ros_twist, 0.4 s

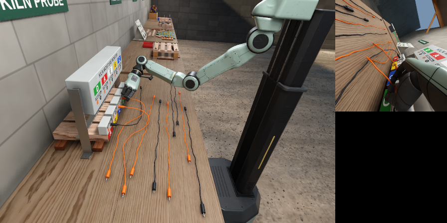R 756 -48 67, 44 18 -88, -5 98 17, 0, tips 24 46 127, 25 65 129, 8 54 76, -14 51 68. Base. Camera 535 939 622, -3 -85 -53, -100 0 6

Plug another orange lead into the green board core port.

twist: {linear: {x: 0.018, y: 0.002, z: -0.001}, angular: {x: 0.00, y: 0.00, z: 0.00}}
gripper: {position: 0.000}
thumb: {thumb_x: 0.003, thumb_y: 0.008, thumb_z: -0.006}
index: {index_x: 0.002, index_y: -0.007, index_z: -0.005}
middle: {middle_x: 0.000, middle_y: 0.000, middle_z: 0.000}
ring: {ring_x: 0.000, ring_y: 0.000, ring_z: 0.000}
cmd_vel: {linear: {x: 0.000, y: 0.000}, angular: {z: 0.000}}
